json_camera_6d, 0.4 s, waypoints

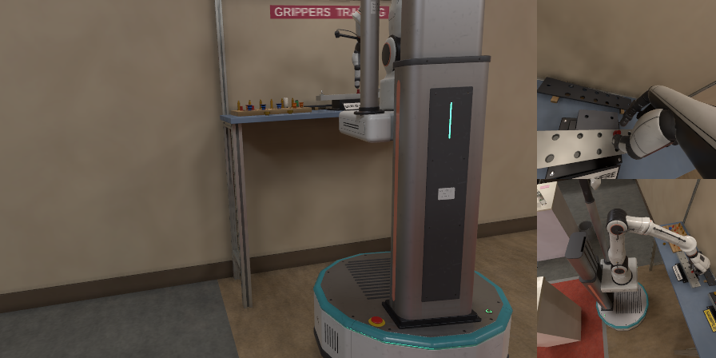R 417 -438 1783, 2 98 18, 28 -18 94, 8, tips 30 43 177, 30 88 178, 8 57 91, -14 53 83, -30 53 78. Base. Camera 934, -5 -98 -21
{"arm": {"position": [0.417, -0.438, 1.783], "rotation": [-0.961, -0.034, 0.274, 0.276, -0.180, 0.944], "gripper": 0.008, "thumb": [0.030, 0.043, 0.177], "index": [0.030, 0.088, 0.178], "middle": [0.008, 0.057, 0.091], "ring": [-0.014, 0.053, 0.083], "little": [-0.030, 0.053, 0.078]}, "base": [0.000, 0.000, 0.000]}

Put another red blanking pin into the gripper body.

{"arm": {"position": [0.263, -0.437, 1.763], "rotation": [-0.944, -0.040, 0.328, 0.329, -0.203, 0.922], "gripper": 0.008, "thumb": [0.031, 0.043, 0.177], "index": [0.030, 0.088, 0.178], "middle": [0.008, 0.057, 0.091], "ring": [-0.014, 0.053, 0.084], "little": [-0.029, 0.053, 0.078]}, "base": [0.000, 0.000, 0.000]}
